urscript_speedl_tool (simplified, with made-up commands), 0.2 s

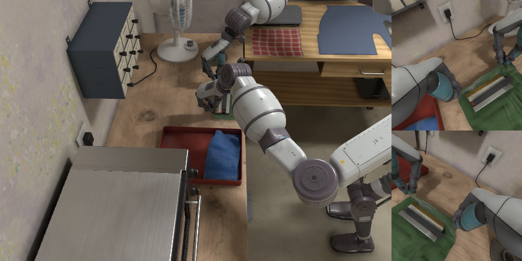R 46 972 1207, 9 98 -19, -99 7 -9, 0, tips 20 51 154, 28 66 156, 5 63 154. L 28 970 1017, 14 98 17, 96 -9 -25, 0, tips 18 -49 154, 29 -62 155, 6 -62 155. Base. Camera 1855, -3 74 67, 100 4 0

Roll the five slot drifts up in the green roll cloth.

right: speedl(in_tool([0.003, -0.030, 0.005, -0.30, 0.00, -0.01]), a=5)
right: rq_move(255)
right: set_thumb([0.000, 0.000, 0.000])
right: set_index([0.000, 0.000, 0.000])
right: set_middle([0.000, 0.000, 0.000])
left: speedl(in_tool([0.001, 0.030, 0.010, 0.34, 0.02, 0.00]), a=5)
left: rq_move(255)
left: set_thumb([0.000, 0.000, 0.000])
left: set_index([0.000, 0.000, 0.000])
left: set_middle([0.000, 0.000, 0.000])
set_base([0.000, 0.000, 0.00])
